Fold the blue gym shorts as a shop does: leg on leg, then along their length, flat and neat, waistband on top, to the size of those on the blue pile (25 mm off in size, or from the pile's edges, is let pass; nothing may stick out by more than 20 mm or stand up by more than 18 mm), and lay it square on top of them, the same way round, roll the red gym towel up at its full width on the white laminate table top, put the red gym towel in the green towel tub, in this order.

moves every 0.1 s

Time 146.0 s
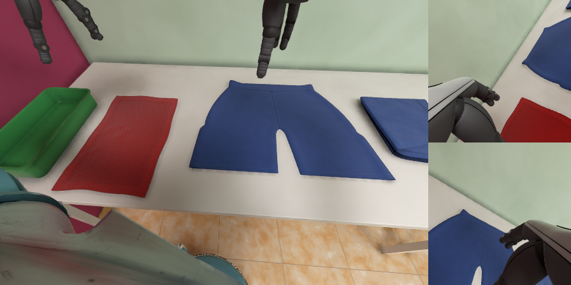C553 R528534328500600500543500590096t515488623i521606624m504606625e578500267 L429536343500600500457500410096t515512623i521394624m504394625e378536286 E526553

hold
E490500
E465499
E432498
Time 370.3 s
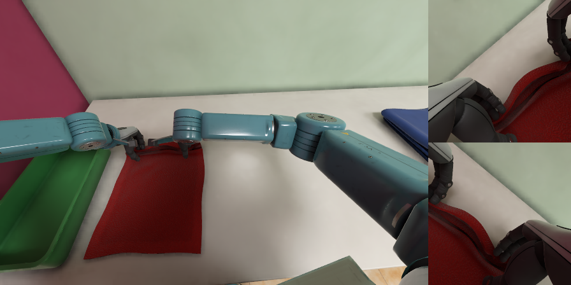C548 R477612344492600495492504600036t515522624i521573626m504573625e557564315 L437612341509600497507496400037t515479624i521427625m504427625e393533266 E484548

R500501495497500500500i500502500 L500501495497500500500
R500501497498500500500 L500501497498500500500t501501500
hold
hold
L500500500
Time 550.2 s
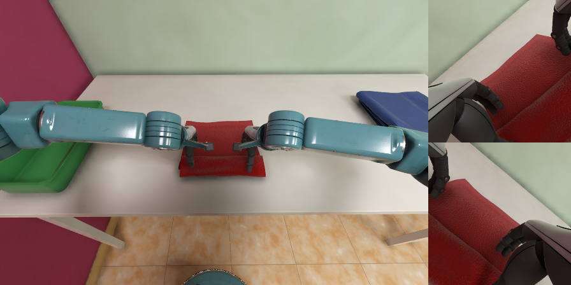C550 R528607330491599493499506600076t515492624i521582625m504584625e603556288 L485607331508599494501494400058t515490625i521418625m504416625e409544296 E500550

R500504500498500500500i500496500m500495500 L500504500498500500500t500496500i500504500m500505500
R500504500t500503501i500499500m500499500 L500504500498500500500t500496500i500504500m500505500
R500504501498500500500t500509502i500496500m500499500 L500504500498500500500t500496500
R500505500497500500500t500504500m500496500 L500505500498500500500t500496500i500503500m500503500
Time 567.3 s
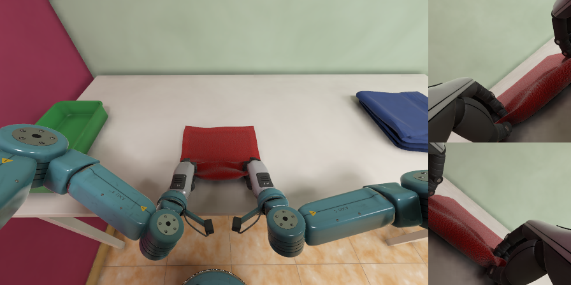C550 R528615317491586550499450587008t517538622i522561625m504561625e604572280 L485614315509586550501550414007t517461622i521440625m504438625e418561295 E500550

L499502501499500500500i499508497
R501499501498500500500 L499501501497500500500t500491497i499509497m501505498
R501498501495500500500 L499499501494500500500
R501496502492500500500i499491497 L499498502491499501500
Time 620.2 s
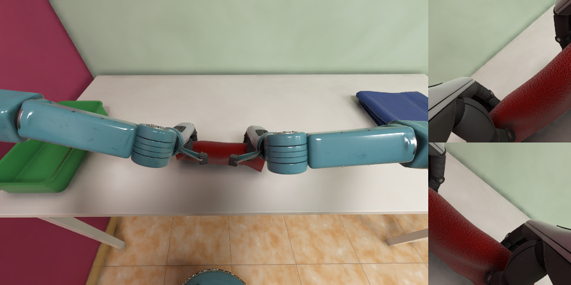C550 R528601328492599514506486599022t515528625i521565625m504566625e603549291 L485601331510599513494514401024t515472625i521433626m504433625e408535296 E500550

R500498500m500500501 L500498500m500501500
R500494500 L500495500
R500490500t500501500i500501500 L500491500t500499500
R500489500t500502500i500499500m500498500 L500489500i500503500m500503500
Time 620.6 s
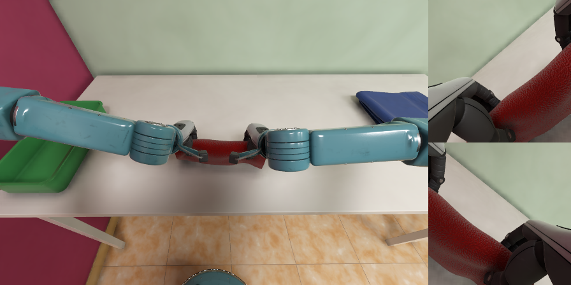C550 R528599328492599514506486599023t515528625i521565625m504566626e603548291 L485598331510599513494514401024t515472625i521434626m504433626e408534295 E500550

R500488500501501500500t500505499i500497499m500498499e499491502 L500489500501501501500t500495499i500504499m500502499
R500489500t500509498i500494499m500497499 L500489500501500501500t500490498i499507498m500503499
R500491503500498500500t500510497i500493498m500497498 L500490501500497500500t501489497i499507498m500503499
R501493507500494500500t500508498i500495499m500497499 L501493502500495500500t500492498i500505499
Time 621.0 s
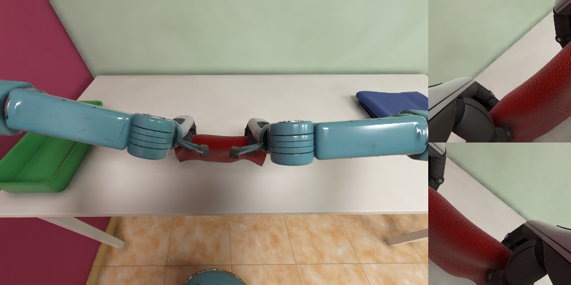C550 R528594329492599515504486599016t515532624i521562625m504564625e603545292 L485594331509599514496514401018t515468624i521436625m504435625e408532295 E500550

R503495512500493500500t500505499 L503496503500494500500t501495499i500504499
R504496515500493500500i499497499m500499500 L504496503500493500500t501496499m500501499
R504496516500494500500t500504499 L503496503500493500500t501497499i500503499e511496505
R503495515500494500500t500503499i500498500 L503496504500493500500t501498500m500501500e512495505
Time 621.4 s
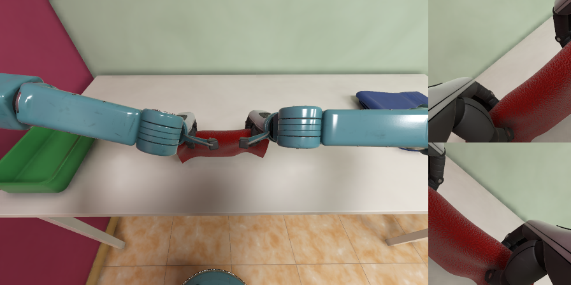C550 R529592335491599514495486599017t516531624i521562625m504564625e607543289 L486592332508599515506514401019t515469624i521436625m504435625e412531297 E500550

R502495515500493500500t500502500i500499500 L503496504500493500500i500502499
R503496514500493500500t500502500 L503495503500493500500t501497499i500503499
R503496513500493500500t499502500 L504496503500493500500
R502495513500493500500 L504496503500493500500i500502500
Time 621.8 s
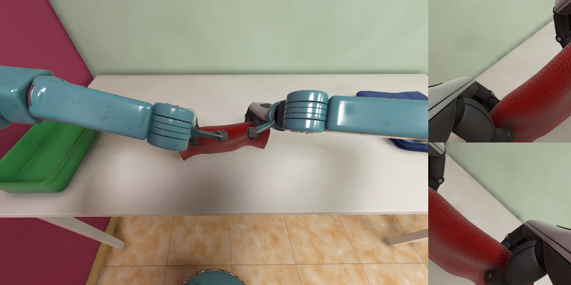C550 R530591341490599512484486598019t516530625i521563625m504564625e609541288 L487591334506599515516514402020t515470624i522436625m504435626e416530299 E500550

R502495514500493500500t499502499m500499500e503493498 L504495503500494500500
R502495514500493501500i500499500e501492499 L503495504500493500500t501495499i499504499
R502496514500493501500 L504496504500493500500m500502499
R502496513500493500500 L504496503500493500500
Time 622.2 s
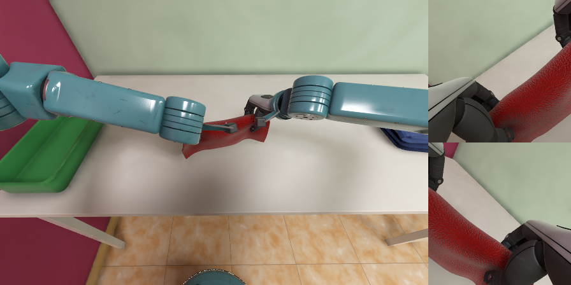C550 R530589347488599511474486596019t516529624i521564626m504564625e610539288 L489589335505599516526514404019t515470624i521436625m504435625e421530300 E500550

R501496513500493500500t499502500 L505495503500494500500
R501495513500493500500 L504495504500493500500
R501495514500493500500 L504496504500493500500t501495499
R501495514501493500500 L505496504500493500500
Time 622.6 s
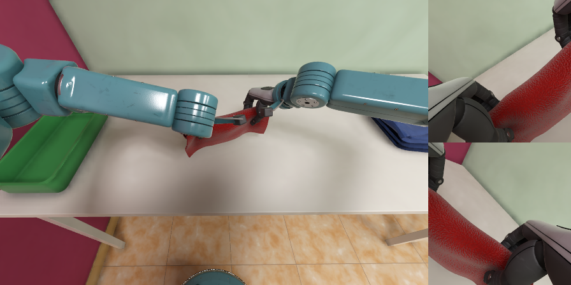C550 R531587353487599510464486592020t516529625i521564626m504564625e609537288 L491587337503599516535514407019t514469624i521436625m504435625e425529302 E500550

R501495514501493500500 L505495504500493500500
R501495513500493500500 L505495504500493500500
R501496513500493500500 L505495504501493500500
R500496514500493500500 L505495504501493500500
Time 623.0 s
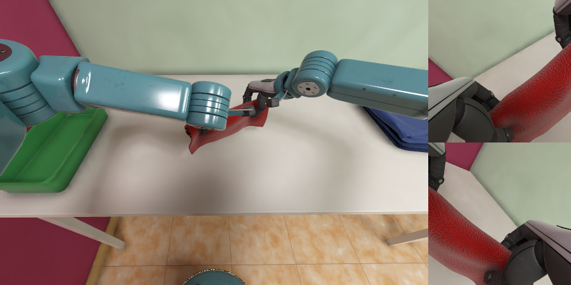C550 R531585358486599508455486588020t516529625i521564626m504564625e608536289 L493585339502599517545514412019t514469624i521436625m504435625e431529303 E500550

R500495514500493500500 L506495504500493500500
R500494514500493500500 L506495504500493500500
R500495513500493500500e493495505 L505496504500493500500
R500495513501493500500 L505496504500493500500
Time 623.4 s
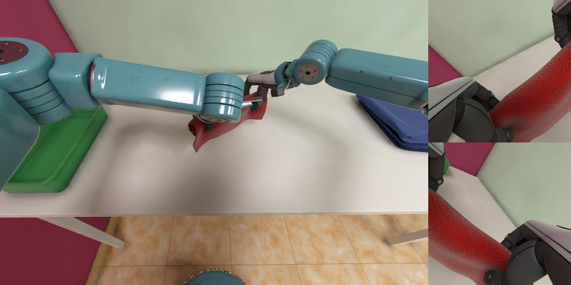C550 R531583364485599507446486583020t516529625i521564626m504564625e605535291 L495583340500599517553514417019t514469624i521436625m504435625e436529303 E500550

R501495513501493500500 L506495505500492500500e514495500
R500495513500493500500 L507495504500492500500
R500496514500493500500 L507495504500493500500
R499496513500493500500 L506496504500493500500e514493499
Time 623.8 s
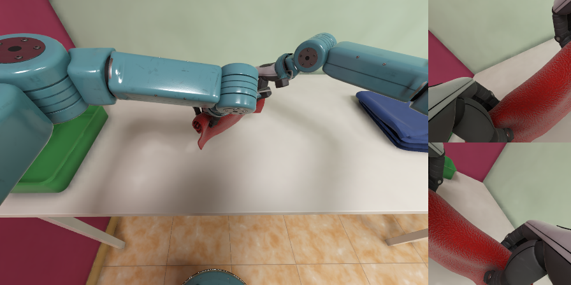C550 R531581370485599505438486577020t516529625i521564626m504564625e601535294 L498581342498599516562514423019t514469624i521436625m504435625e442528303 E500550

R500496512500494500500 L505496504500494500500e514491499
R500495510500495500500 L505496503500495500500e514493499
R500497507500496500500 L504497503500496500500e510496499
R499498505501497500500 L503497502501497500500
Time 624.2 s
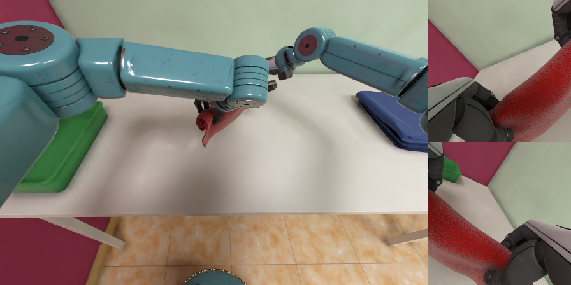C550 R531579373484599504433486572020t516529625i521564626m504564625e597536296 L500580344497599516568514428019t514469624i521436625m504435625e448525303 E500550

hold
R500500501500499500500 L500499501500499500500
hold
L500500500
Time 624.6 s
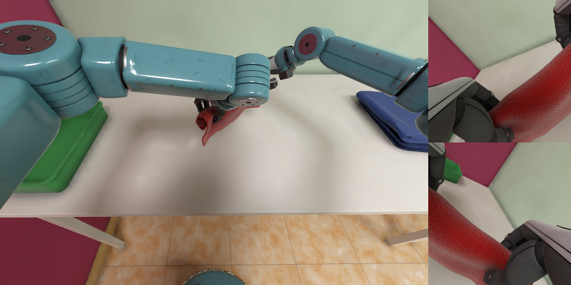C550 R531579374484599504432486571020t516529625i521564626m504564625e596537296 L500579344497599516569514429019t514469624i521436625m504435625e448525303 E500550

hold
hold
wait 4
B502501506
B505504516
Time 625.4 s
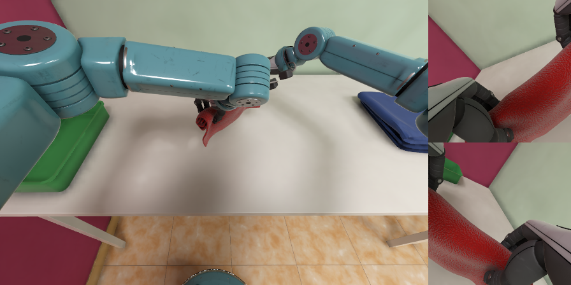C550 R531579374484599504432486572020t516529625i521564626m504564625e596537296 L500579344497599517569514429019t514469624i521436625m504435625e449525303 E500550

B509507527
B513510538
B517512548
B519514556
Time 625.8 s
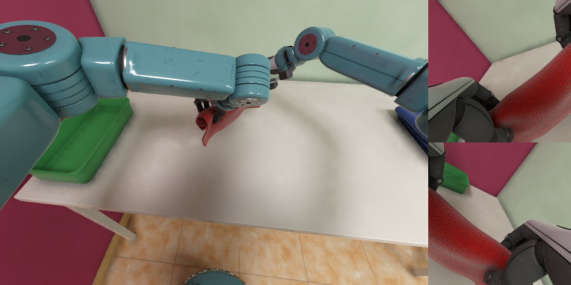C550 R531579374484599504432486572020t516529625i521564626m504564625e598537293 L500579344497599517569514429019t514469624i521436625m504435625e451525303 E500550

B521516563
R499499500 B523518569
B525520574
B526520576
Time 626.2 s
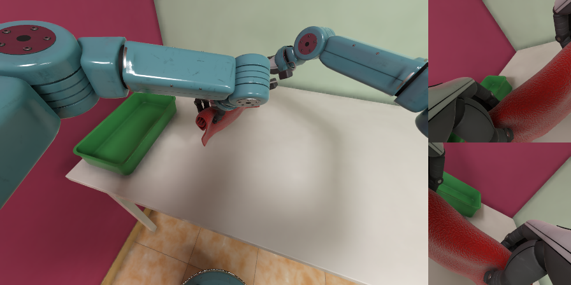C550 R531579374484599504432486572020t516529625i521564626m504564625e599537292 L500579344497599516569514429019t514469624i521436625m504435625e452525303 E500550

B526520577
B525520577
B524520575
B523519570
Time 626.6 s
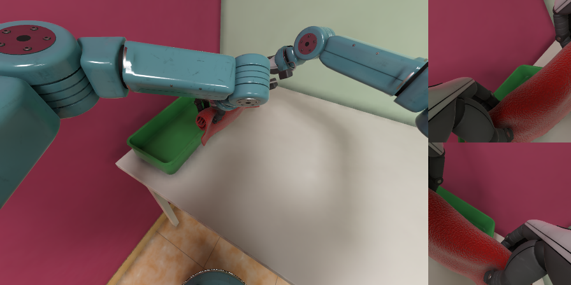C550 R531579374484599504432486572020t516529625i521564626m504564625e596537296 L500579344497599516569514429019t514469624i521436625m504435625e448525303 E500550

B522517565
B519515558
B516512550
B514510540
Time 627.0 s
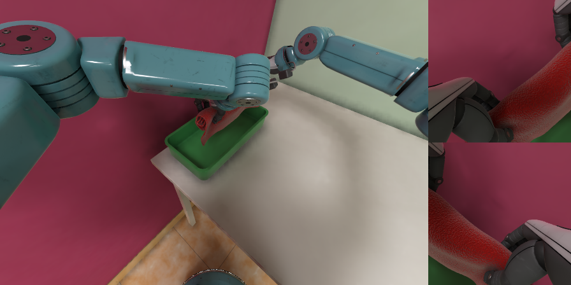C550 R531579374484599504432486572020t516529625i521564626m504564625e598537294 L500579344497599516569514428019t514469624i521436625m504435625e451525303 E500550

B511507530
B507505519
B502502508
hold
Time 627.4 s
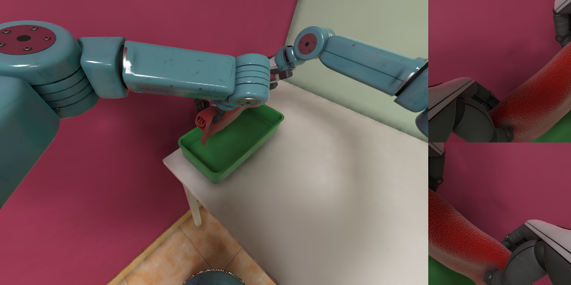C550 R531579374484599504432486572020t516529625i521564626m504564625e596536296 L500579344497599516569514429019t514469624i521436625m504435625e449525303 E500550

hold
hold
hold
hold
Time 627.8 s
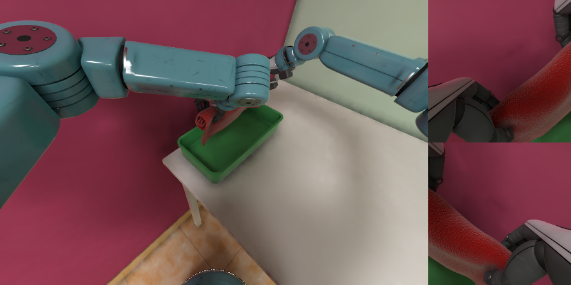C550 R531579374484599504432486572020t516529625i521564626m504564625e596537296 L500579344497599516569514429019t514469624i521436625m504435625e448525303 E500550

hold
hold
R499501501 L499501501
R498503501501500501500 L498503501501500501500
R498505502502500502500 L498505502502500502500
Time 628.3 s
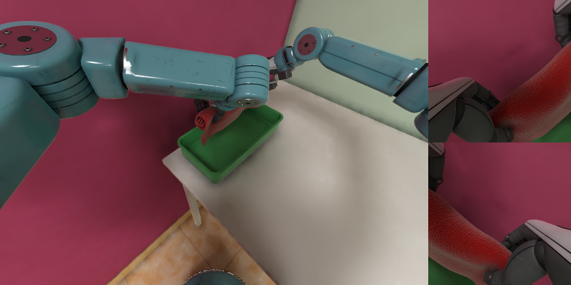C550 R530580374483599505432485571019t516529625i521564626m504564625e596537297 L499580344496598517568515429019t514469624i521436625m504435625e448525303 E500550

R498506503502500502500 L497506503502500502500
R497508503502500502500 L497508503502500502500
R495510503503500502500 L496509503503500502500
R496510504503500503500 L497510503503500503500
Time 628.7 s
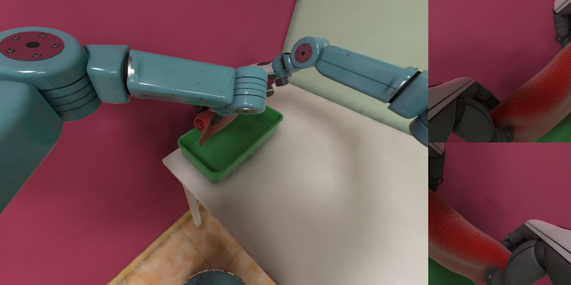C550 R529583376480598508432481571019t516529625i521564626m504564625e596540296 L498583346494598520568519429019t514469624i521436625m504435625e449527303 E500550

R497509503503500503500 L497510503503500503500
R498510503503500503500 L497510503503500503500
R497510502503500503500 L497510503503500503500
R498511502503500503500 L497510502503499503500
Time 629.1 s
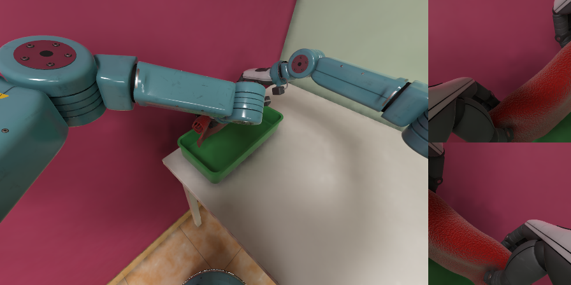C550 R527587377476596512433475570019t516529625i521564626m504564625e596544296 L497587347489596524567525430019t514469624i521436625m504435625e450529303 E500550

R498510502503500503500 L498510502503500502500
R499511502503500502500 L499510501503500502500e502511500
R499511501503500502500 L499511501503500503500e502515500
R499511500502500502500 L499512500502500503500e503516500
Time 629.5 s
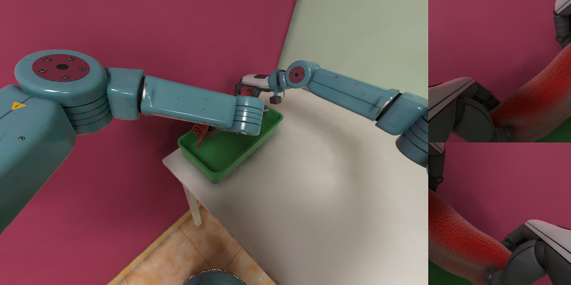C550 R527592378473595516434469569019t516529625i521564626m504564625e596548295 L496592348486595528566531431019t514469624i521436625m504435625e451534303 E500550

R500511500502500503500 L500512500502500502500e502515500
R500511501502500503500 L500510501503500502500e502513499
R500511500502500502500 L500510500503500502500e503513499
R500509499502500501500 L501510499e503512499
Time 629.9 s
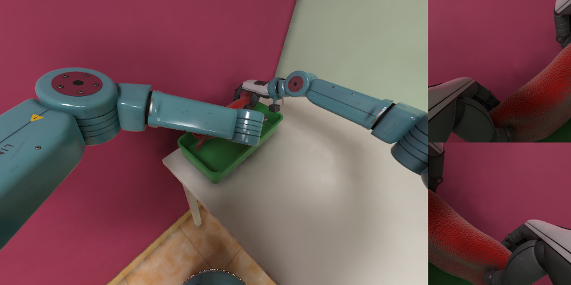C550 R526596378469593519436465568019t516529625i521564626m504564625e596552294 L496596348482593532565535432019t514469624i521436625m504435625e452540303 E500550

R502509497 L502509497501500501500e503512499
R504507495 L504507495e504512498
R506506493 L507507493e505512498
R508506493 L507507493e505512498
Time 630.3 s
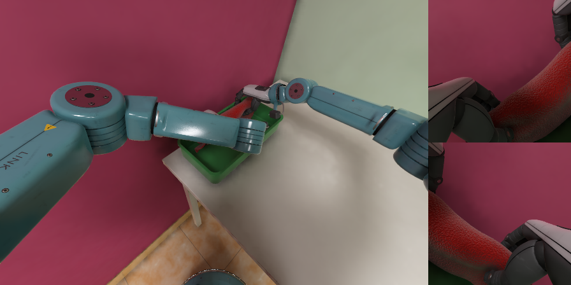C550 R528599376469593520436464568019t516529625i521564626m504564625e598554293 L497600346482593532564536433019t514469624i521436625m504435625e454545302 E500550

R507508493 L507506493499500500500e504511498
R507506493499500500500 L506506494499500499500e504511497
R506506493499499499500 L506506493499500499500e503511497
R506505494499499499500 L506506493499500499500e503511497
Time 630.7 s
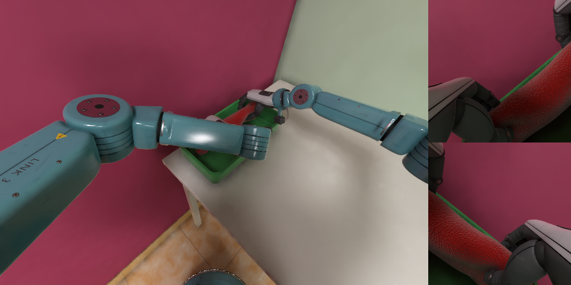C550 R531602374470593519435465568019t516529625i521564626m504564625e601555290 L500602344483593531565535432019t514469624i521436625m504435625e455550301 E500550

R506506494498500499500 L507506494499500499500e504511497
R507506493498500498500 L507506494499500498500e503510497
R506506493498500498500 L506506493498500498500e502510497
R506506494498500498500 L505506494497500498500
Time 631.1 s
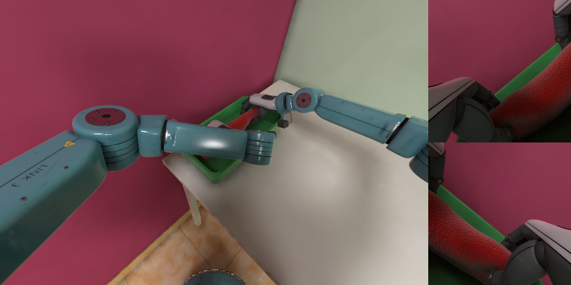C550 R534605371472594517434468568019t516529625i521564626m504564625e603555289 L503605341485594529565532431019t514469624i521436625m504435625e456554300 E500550

R505506495497500497500 L505507495497500497500
R505506495497500497500 L505506495497500497500
R504505496497500497500 L504505495497500497500
R503504497 L503504497
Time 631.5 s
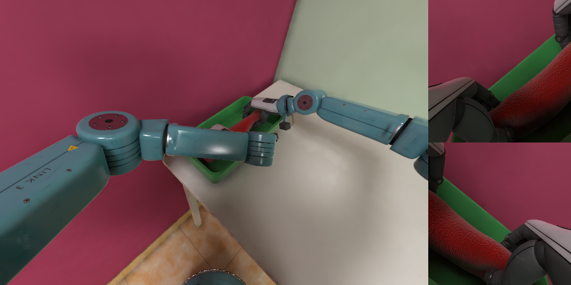C550 R536608368476596513433474570020t516529625i521563626m504564625e604554289 L505608338489596525567526430019t514469624i521437625m504435625e457556299 E500550

R502503498499500499500 L502503498499499499500
R501502499499500499500
L500500500500500499500
L500500500
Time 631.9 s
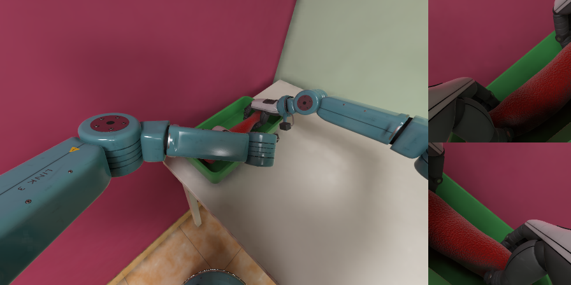C550 R536609368477597512433476570020t516529625i521563626m504564625e604554289 L506609338490597524567525430019t514469624i521437625m504435625e457557299 E500550

hold
hold
hold
R500501499 L500501500499500500500
R501503499499500499500 L501503499498500499500
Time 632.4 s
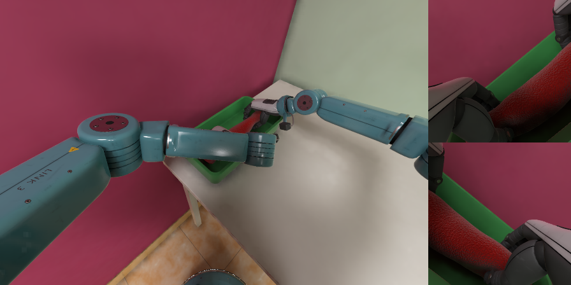C550 R536609368477597512433476570020t516529625i521563626m504564625e604554289 L506609338490597524567524430019t514469624i521437625m504435625e457557299 E500550

R502505499498500498500 L501504499497500498500
R501505499497500497500 L501505499497500497500
R500505499495500496500 L500505500496500496500
R500505500495500495500 L499505500495500495500
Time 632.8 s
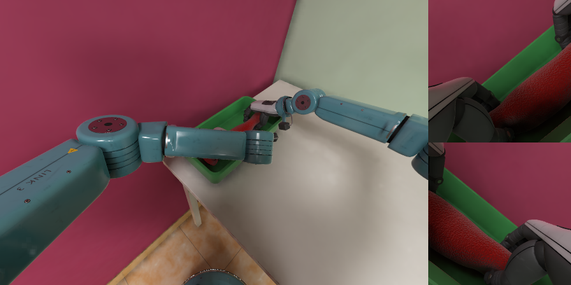C550 R537611367481598507432481571020t515529625i521563626m504564625e603553290 L506610337494598519568518429019t515470624i521437625m504435625e455558299 E500550

R499504502494500494500 L498505501494500495500
R497503503493500493500 L497504503493500494500
R497503504493500493500 L497503504493500493500
R497503504493500493500 L496502504493500493500
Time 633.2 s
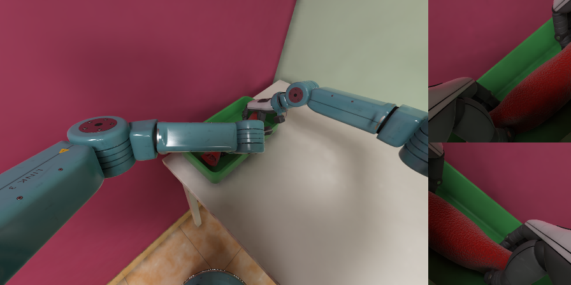C550 R536611368489599498431494572019t515529625i521563626m504564625e597551294 L506612338503599510569505428020t515470624i521437625m504435625e451559299 E500550

R497503504493500493500 L496501505493500494500
R496503504493500493500 L496501505493500494500
R496502504494500494500 L496501504494500494500t500493499
R496501503495500495500 L496501504495500495500
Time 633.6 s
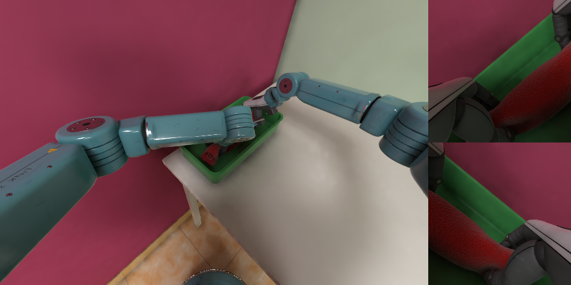C550 R535612369499599489431507572020t515529625i521564626m504564625e589549298 L505612339512599500569492428020t515471625i521437625m504435625e446559300 E500550

R497501503496500496500 L497502503496500496500
R498500502497500497500 L497502503t500494499
L498502502499500499500t500495499i500502500m500501500
R500501501 Lt500496499i500501500
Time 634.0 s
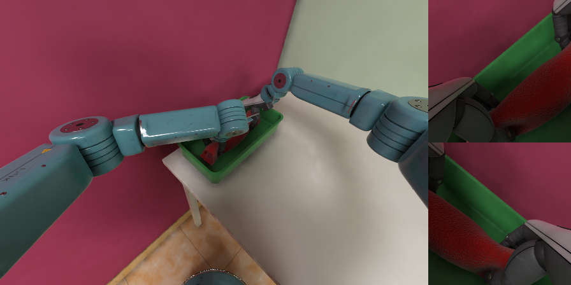C550 R534612370503599484432514572020t515529625i521564626m504564625e585548300 L504612340516599497568486428020t515471625i521437625m504435625e444559300 E500550

hold
Lt500496499
L500500500500500500500
hold
